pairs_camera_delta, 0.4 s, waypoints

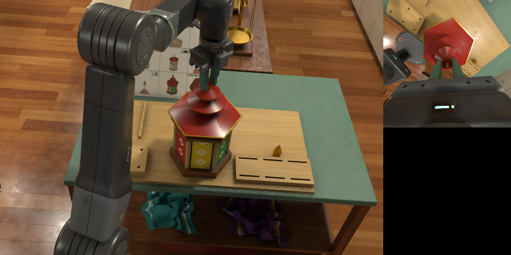R 45 -120 1143, -6 71 70, 73 -45 51, 25. Base. Camera 1039, 6 -70 -71

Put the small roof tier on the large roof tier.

position x=+1 y=+1 z=+0 rotation rx=-0.1 ry=+0.0 rz=+0.0 grip=+21 | base forward=+0 left=+0 turn_left=+0.0
